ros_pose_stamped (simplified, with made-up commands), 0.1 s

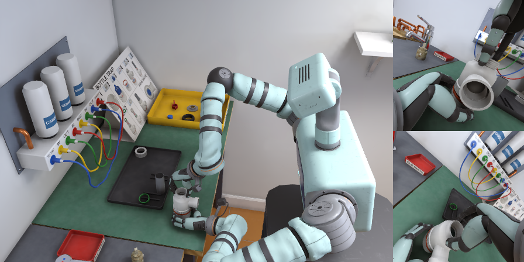R 490 -8 110, 0 0 -100, 92 -39 0, 34, tips 11 15 104, 18 61 105, 3 62 104. L 486 -5 17, 54 -78 -31, -83 -56 0, 49, tips 13 -8 105, 17 -69 105, 4 -70 105. Base. Camera 343 818 991, 9 -80 -60, -99 -11 0
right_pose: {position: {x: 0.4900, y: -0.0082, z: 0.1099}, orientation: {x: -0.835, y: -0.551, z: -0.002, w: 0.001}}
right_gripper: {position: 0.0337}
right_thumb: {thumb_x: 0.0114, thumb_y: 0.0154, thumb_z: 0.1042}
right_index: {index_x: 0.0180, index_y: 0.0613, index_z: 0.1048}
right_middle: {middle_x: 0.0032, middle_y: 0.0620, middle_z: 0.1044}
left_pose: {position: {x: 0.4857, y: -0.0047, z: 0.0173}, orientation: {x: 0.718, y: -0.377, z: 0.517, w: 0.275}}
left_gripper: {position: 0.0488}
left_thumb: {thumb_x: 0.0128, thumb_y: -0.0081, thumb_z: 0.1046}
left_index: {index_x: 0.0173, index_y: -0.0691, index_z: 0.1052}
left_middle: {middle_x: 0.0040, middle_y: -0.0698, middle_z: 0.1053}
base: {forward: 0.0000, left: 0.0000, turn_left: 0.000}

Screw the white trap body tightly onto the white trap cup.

right_pose: {position: {x: 0.4902, y: -0.0088, z: 0.1104}, orientation: {x: -0.942, y: -0.337, z: -0.003, w: -0.005}}
right_gripper: {position: 0.0190}
right_thumb: {thumb_x: 0.0148, thumb_y: 0.0394, thumb_z: 0.0980}
right_index: {index_x: 0.0170, index_y: 0.0466, index_z: 0.1018}
right_middle: {middle_x: 0.0036, middle_y: 0.0543, middle_z: 0.1024}
left_pose: {position: {x: 0.4856, y: -0.0045, z: 0.0169}, orientation: {x: 0.718, y: -0.377, z: 0.517, w: 0.273}}
left_gripper: {position: 0.0341}
left_thumb: {thumb_x: 0.0146, thumb_y: -0.0420, thumb_z: 0.0966}
left_index: {index_x: 0.0168, index_y: -0.0451, index_z: 0.1001}
left_middle: {middle_x: 0.0034, middle_y: -0.0581, middle_z: 0.1028}
base: {forward: -0.0002, left: 0.0000, turn_left: 0.000}
